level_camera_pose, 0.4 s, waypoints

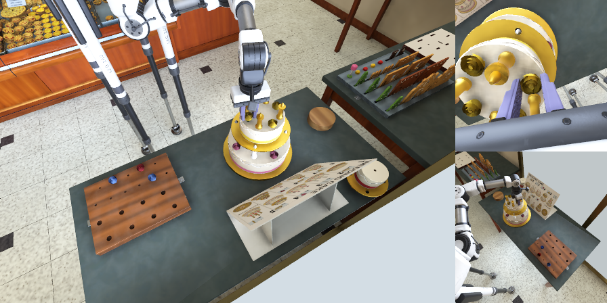R 52 566 510, 0 100 2, -97 0 -23, 29. Base. Camera 825, -3 84 54, 100 3 0
R513641378500600502403500477029 B500500500

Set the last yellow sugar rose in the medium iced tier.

R513644377500600502403500477040
